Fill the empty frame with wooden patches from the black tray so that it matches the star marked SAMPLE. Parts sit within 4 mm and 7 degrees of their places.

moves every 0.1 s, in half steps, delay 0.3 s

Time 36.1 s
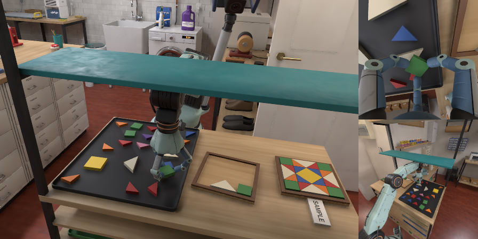C528 R503628407499600500566500425041t500472633i526513633m474512632e522568492

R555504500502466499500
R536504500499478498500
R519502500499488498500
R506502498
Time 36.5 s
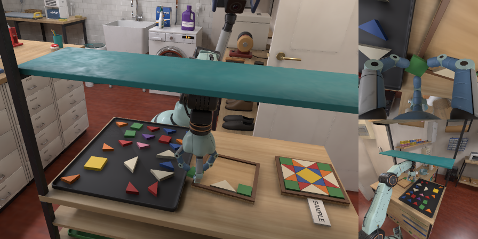C528 R522628406500600500591500458041t500472633i526513633m474512632e530568493

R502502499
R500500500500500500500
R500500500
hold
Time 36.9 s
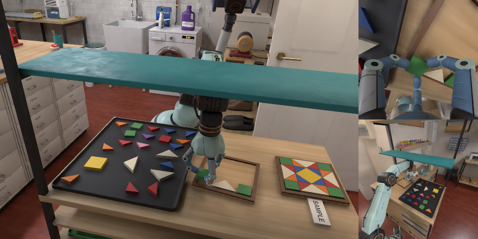C528 R525629406500600500594500466041t500472633i526513633m474512632e531567493

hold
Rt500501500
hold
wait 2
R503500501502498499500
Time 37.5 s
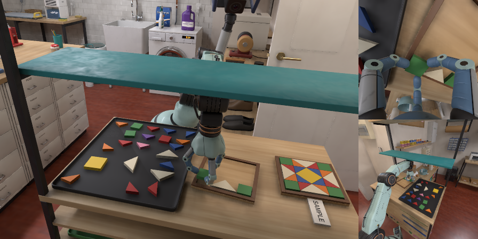C528 R526629406500600500594500466041t500472633i526513633m474512632e531567493

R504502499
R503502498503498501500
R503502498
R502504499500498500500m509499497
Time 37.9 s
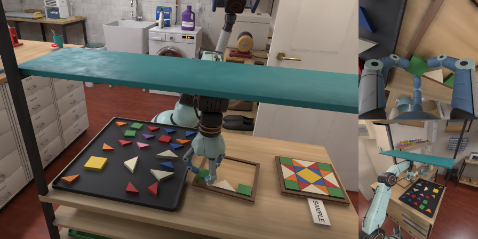C528 R526629406501600501594500467041t500472633i526513633m474512632e531568492

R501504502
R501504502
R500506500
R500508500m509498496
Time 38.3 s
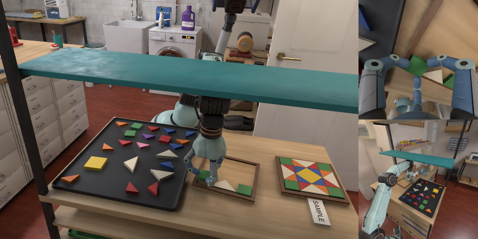C528 R526630406500600501595500468041t500472633i526513633m475512632e531569492

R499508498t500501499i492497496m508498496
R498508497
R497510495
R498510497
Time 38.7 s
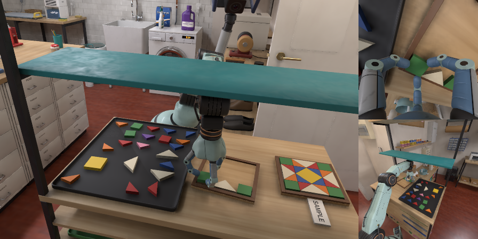C528 R526631406500600501595500468040t500472633i526513632m475512632e531569492

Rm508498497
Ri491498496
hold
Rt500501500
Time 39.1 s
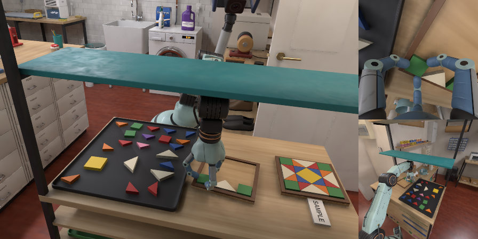C528 R526633405500600501595500468041t500472632i526512632m475512632e531569491

Ri495499498m505499498
Rt500501500i499500500m501500500
Rt500498500i502501500m498501500
Rt500496500i503502500m497502500
hold
Ri501502500
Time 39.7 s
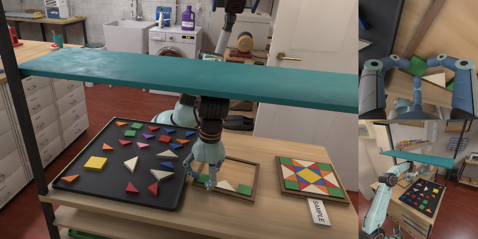C528 R526633405500600501595500468041t500472632i526512633m475512632e531569491

R500496500m500502500
R500488500i499501500
R498480501t500500501i499501500
R498478501
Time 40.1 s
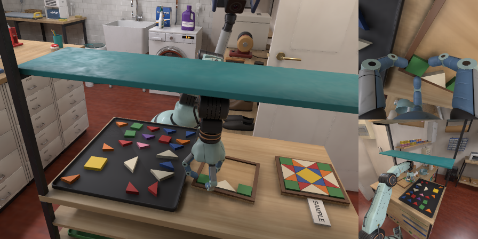C528 R526633405500600501595500468047t500469632i529514633m472514632e531569491

R493480504500504500500
R482490516500510500500
R467500534500516500500
R450504552500524500500
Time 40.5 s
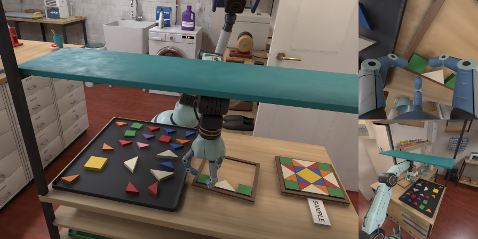C528 R526629405500600501595500467047t500468633i528516633m472515632e530569492

R437504565500532500500
R421498580501540502500
R412492589501544502500
R410492590501544502500
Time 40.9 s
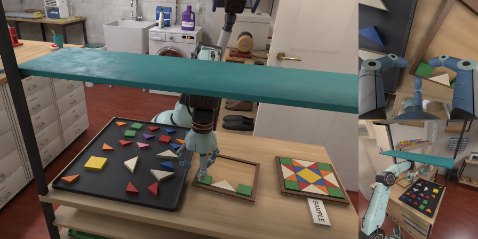C528 R517629414501600501589500454047t500468633i528516633m472516632e529559501

R408490594501544502500
R408478594501544502500
R410474592501546502500
R409484591503546501500
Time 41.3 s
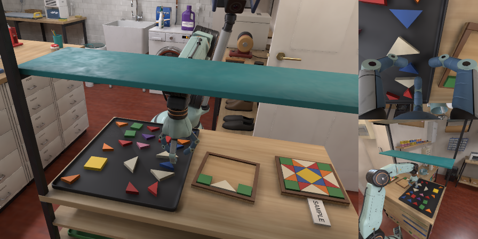C528 R499628433501600500569500428047t500468633i528516633m472516632e526548516

R409496591503544501500
R409500591501544502500
R409498591501546502500
R407500592503546501500
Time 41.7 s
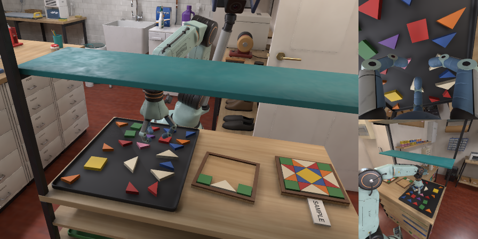C528 R479624454501600500541500409047t500468633i528516633m472516632e525543526

R411504587504544502500
R423512576502538503500
R436518563501530502500
R452520548501522502500
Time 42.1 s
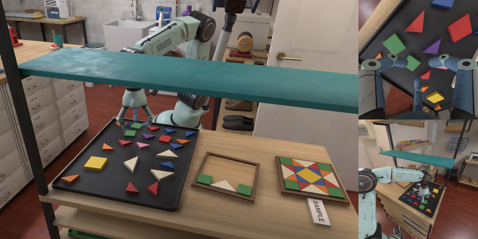C528 R460624474501600500508500400047t500468633i528516633m472516632e521541531

R468518531501516502500
R482512516
R492504505501504502500
hold
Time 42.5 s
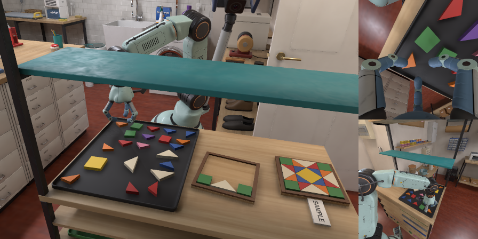C528 R448628487501600499487500401047t500468633i528516633m472516632e518541532

R500500500
hold
hold
hold
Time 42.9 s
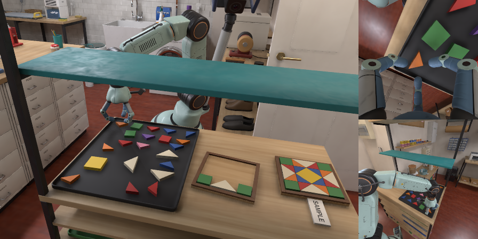C528 R447629488500600500484500401047t500468633i528516633m472516632e517541532

R500506500t500508500i492495500m508496500
R498514501t500501500i497499499m502499499
R498518501t500504498i493496498m507496498
R498516501t500505500i496498500m504498500
R500512500500498500500m503498501
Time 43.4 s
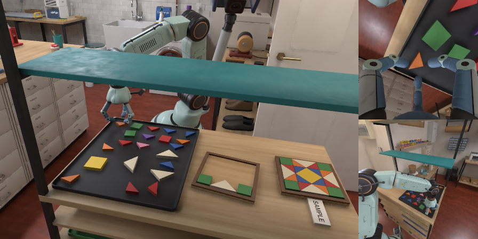C528 R446630488500600500484500401038t500473633i523513633m476514632e517541532

R500510500i498499501m502499501
R500508500t500499500i499499500
R500508500t500501498i496497498m504498498
Rt500500499i499499499m501499499
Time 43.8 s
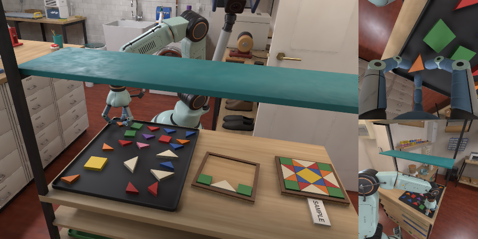C528 R446633489500600500485500401030t500477633i520511632m480512632e516541531

Rt500503499i496498498m503498498
Rt500500501i500500501m500500501
Rt500502499i497499499m503498499
Rt500504501i497499502m503499502
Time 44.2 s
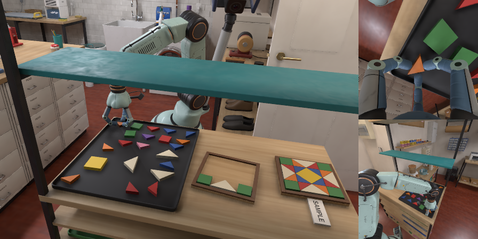C528 R446634489500600500485500401025t500478632i517509631m483510631e516541531

hold
Rt500504501i497498501m503499501
Rt500499500i500499500m500499500
Rt500501498i497498497m503498497
Rt500503498i496497497m504497497
R500500500t500504498i495497497m505497497
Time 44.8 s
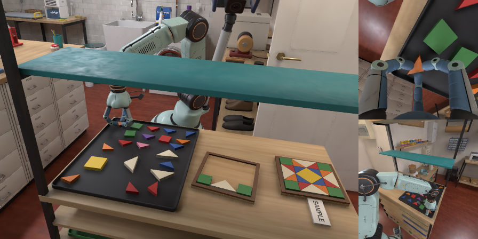C528 R446634489500600500485500401019t500481633i514508633m485509633e516541531

R500492500i494497497
R500482500t500505498i494496496m506496496
R500474500i493496496m507496496
R503472498500498500500i493496495
R516466487500490500500
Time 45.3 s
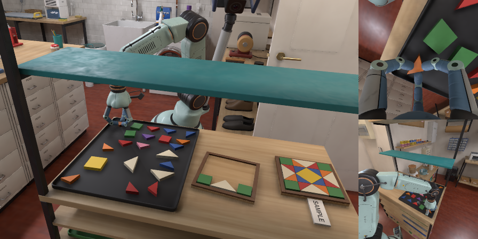C528 R446633488500600500485500401018t500481632i514508632m485508632e516541532

R533462474500482500500
R551474457502470499500
R565490443502460499500
R583500429499450498500
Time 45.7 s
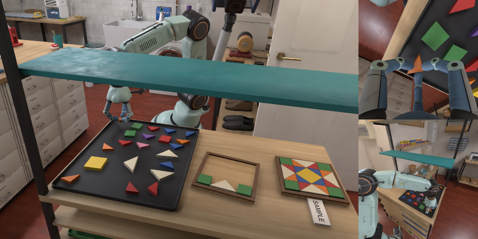C528 R448626487500600500490500400018t500482633i514508633m486509632e519540533

R598500419499440498500
R603500416499438498500
R603500413499436498500
R602500414499438498500
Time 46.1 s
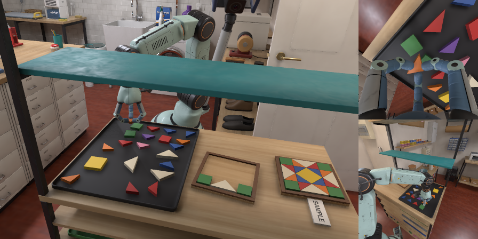C528 R464624473500600501523501403018t500482633i514508633m486509632e525541532

R603502413499436498500
R603506413499436498500
R603510413498436497500
R602516414498438497500
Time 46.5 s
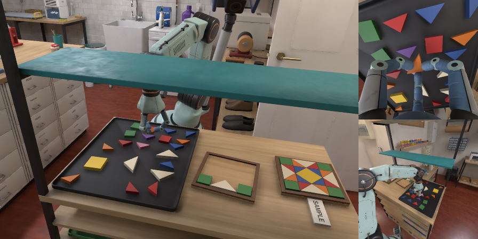C528 R486624454499600501565501424018t500482633i514508633m486509632e528543527

R602520414499438498500
R602514412499438498500
R602506412498438497500
R602504414498438497500
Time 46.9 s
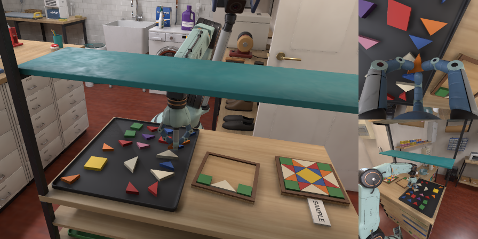C528 R508626435500600501592501462018t500482633i514508633m486509632e531549515

R600504415497438499500
R590502422497444499500
R573500436499454498500
R555504452499466498500
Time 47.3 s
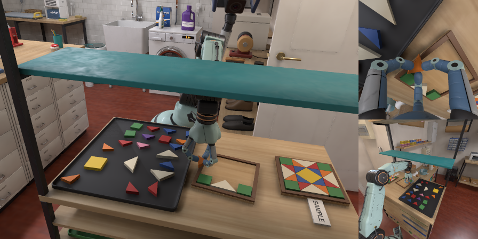C528 R530627416500600501600500508018t500481633i514508632m486508632e535561500

R539510465499476498500t500506496m506495495
R522508479499486498500
R508506490499492498500
R502502496i494495496
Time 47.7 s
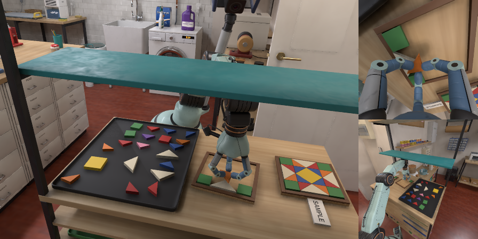C528 R545628404499600501592500538018t500481633i513508632m486509632e538574488

hold
hold
hold
hold
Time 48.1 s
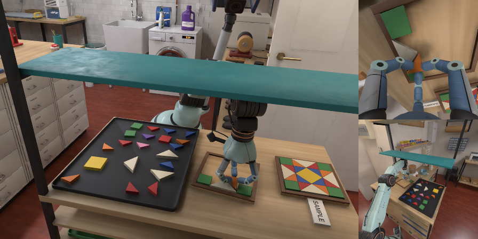C528 R547629401500600500590500543018t500481633i513508632m486508632e538576487

hold
R501502504497500502500
R501502504496500505500
hold
R500502500
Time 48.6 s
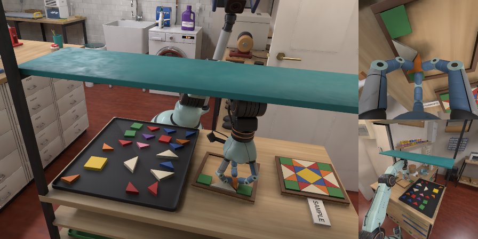C528 R547629401499600499590501543018t500481633i513508632m486508632e539575488

R500506500
R500508500
R500508500
R501508497
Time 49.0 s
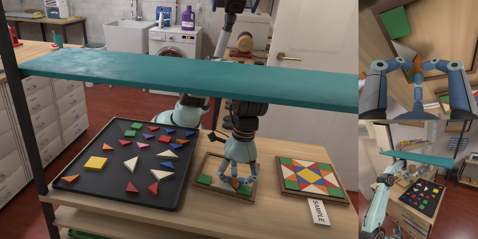C528 R547630402498600498590503543018t500481633i513508632m486508632e539574489

R501506494
R501506490
hold
hold
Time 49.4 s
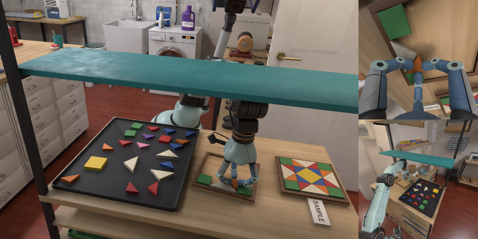C528 R547631401498600499590503543018t500481633i513508632m486508632e539575488

hold
Rt500503498i497497498m503497498
Rt500499500i499500500m501500500
Rt500498500i502501500m498501500
Rt500496500i504502500m496502500
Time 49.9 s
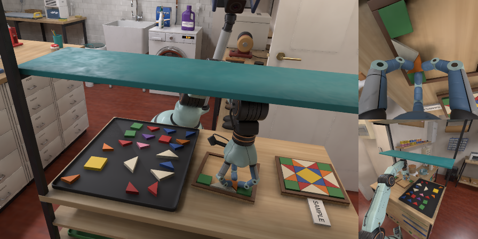C528 R547632400498600499590503543018t500481633i514508632m486508632e539576488

Rt500491500i510505500m491505500
Rt500493500
Rt500496500
hold
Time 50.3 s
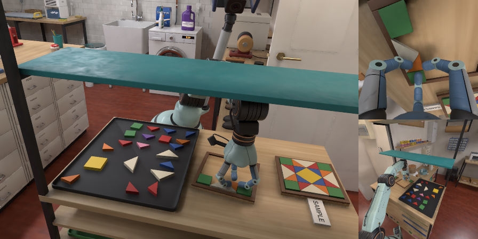C528 R547632400498600498590503543027t500477633i517510632m482510632e539576488

R500494500
R500486500
R490480499500504500500
R470480498502510499500
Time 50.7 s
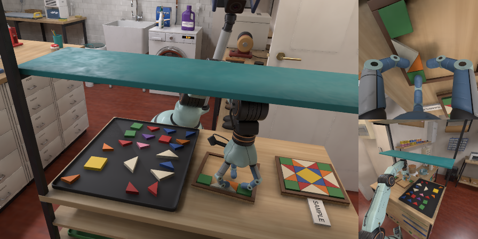C528 R547631400498600498590503543038t500472633i523513632m477513632e539576488

R445484493502518499500
R422492491499524498500
R401496491499532498500
R379498491500538500500
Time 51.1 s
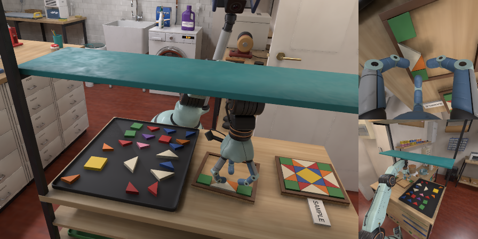C528 R541627400498600499593502536038t500472633i523513632m477513632e536577486

R367502487502540499500
R364506486502542499500
R367506487497542499500
R368506488493542500500
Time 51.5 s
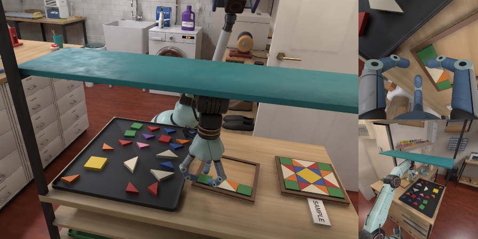C528 R516627398499600499599501510038t500472633i523513632m477513632e524579484

R374504489488540500500
R391502490487534502500
R414500492489528502500
R436502494492520503500
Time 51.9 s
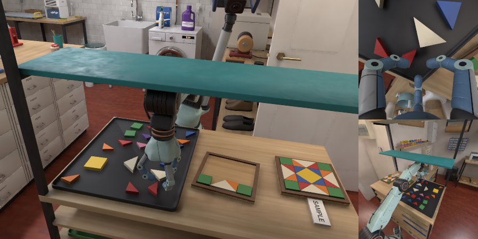C528 R487628396499600495598500479038t500472633i523513632m477513632e508586481

R459506496494514502500
R480504499
R493502497
R498502497
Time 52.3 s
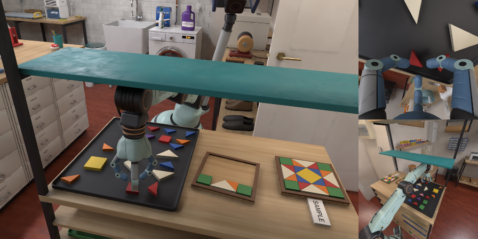C528 R472629395497599489593499463038t500472633i523513632m477513632e501588481

hold
hold
hold
hold
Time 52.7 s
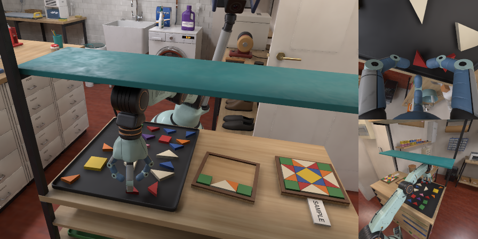C528 R471629394497599488593499463038t500472633i523513632m477513632e500589481

R499512498502502499500t500507500i496498500m504498500
R501522497504502499500
R501524497i496498500m504498500
R500520500t500503500i496498500m504497500
R501512502t500502500i496498500m504497500
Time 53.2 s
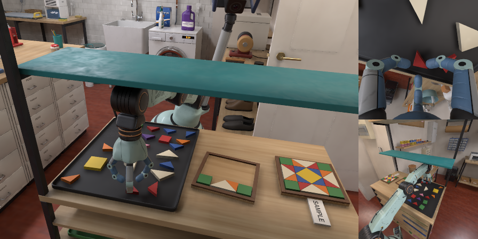C528 R471631394497599490592499462031t500478633i521512632m479512632e499593480

R500508500t500503500i496498500m504497500
Rt500504500i496498500m504498500
Rt500504500i496497500m504498500
R500500500t500500499i499499499m501500499
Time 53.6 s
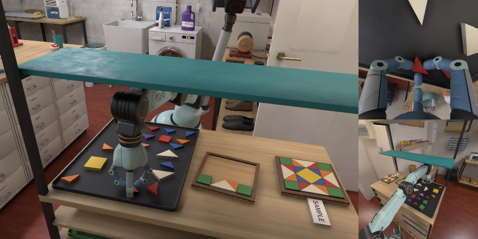C528 R471634394497600491592499462022t500481633i517510633m484509632e500590481

Rt500501498i496498497m504498497
R500494500t500504496i493496495m507496495
R500484500497500499500
R500474500496502501500
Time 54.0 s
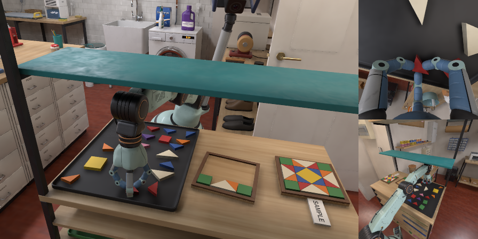C528 R471634394497599490592499462020t500482633i516509633m485508632e501590481

R504470502
R516478502500512500500
R529486505503524498500
R546492508507536496500
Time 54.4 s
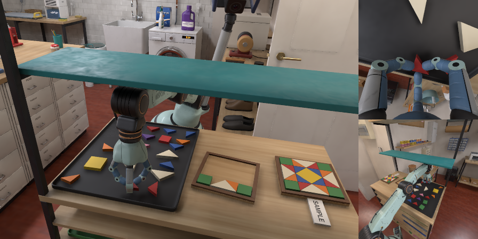C528 R472629394497599488592499461019t500482632i515509632m485508632e501589481

R561500513510550493500
R576502515514564496500
R588502517515572497500
R593500518509576499500
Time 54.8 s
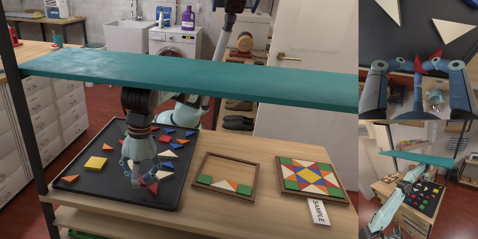C528 R481628396497600493578498438019t500482632i515509632m485508632e505587481

R592496521503576501500
R595494521501576504500
R593496518501576504500
R596496519499578503500
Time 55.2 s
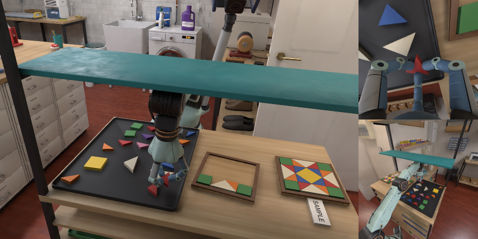C528 R501627399497600501533502406019t500482632i515509632m485508632e517581483

R591498519498576504500
R580500517498568504500
R569502514498556504500
R550506510499542503500
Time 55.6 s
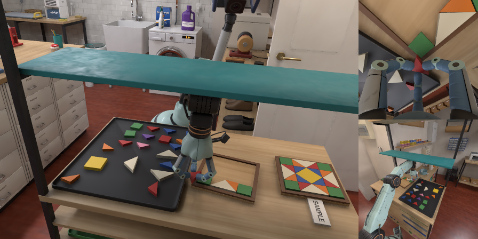C528 R521627403494600503478502403019t500482632i515509632m485508632e529574488

R536510508500530500500
R521510503500518500500
R511504502500508500500
R503502501500504500500
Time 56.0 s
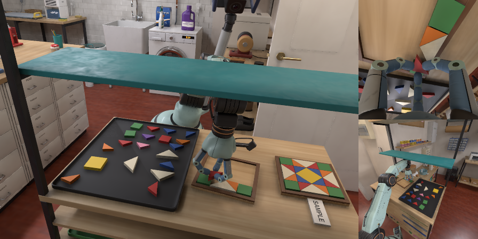C528 R533628406493600504446500416019t500482632i515509632m485508632e535572490

R500500500
hold
hold
hold
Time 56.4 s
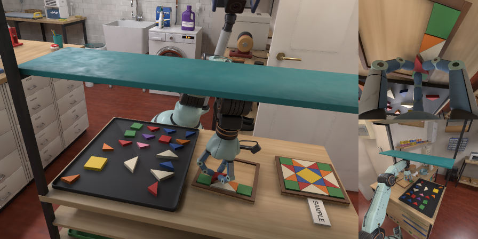C528 R534629406493600504442500418019t500482632i515509632m485508632e535572490

R500500500503500501500
R501502502507500500500
hold
R502502499504502499500
hold
R500504500500500500500
